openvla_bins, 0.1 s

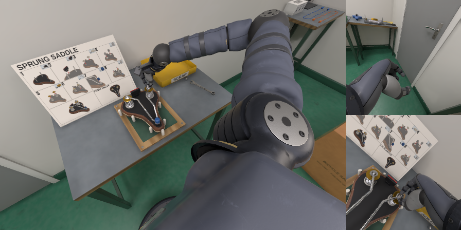R -119 -144 707, 0 59 80, -71 -57 42, 1, tips 13 35 124, 18 58 126, 6 45 75, -10 40 67, -21 39 59. L -566 282 391, -32 -14 94, 90 -35 26, 19, tips 15 -23 125, 15 -70 125, 7 -44 74, -10 -41 66, -21 -39 60. Base. Head -50 53. Camera 1412, 0 -59 -80

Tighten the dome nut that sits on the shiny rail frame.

128 128 128 128 128 128 0 127 123 129 127 133 129 128 128 128 128 128 128 128 128 128 128 128 128 128 128 128 52 128 128 128 128 128 128 128 128 128 128 128 128 128 128 128 128 128 128 128 128
